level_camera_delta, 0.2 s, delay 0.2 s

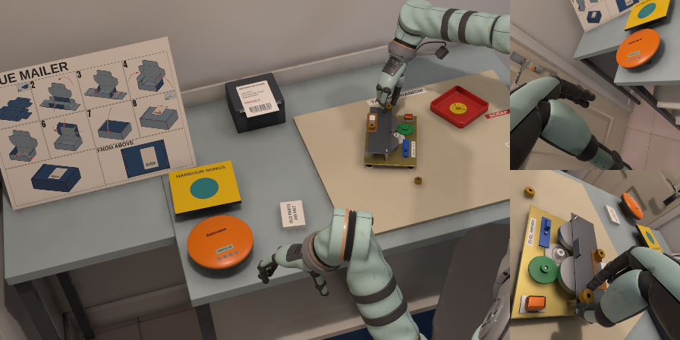R 213 1155 1314, 0 100 0, -71 0 -70, 11, tips 13 23 104, 14 55 105, 6 38 52. L -16 1028 740, 0 100 0, 92 0 -40, 81, tips 13 10 103, 18 -89 104, 3 -89 105. Base. Camera 1222, -6 71 70, 100 8 0

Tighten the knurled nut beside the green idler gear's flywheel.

R499500498500464499501t500501500i499501500m500499506 L500500500500500500500 B500500500
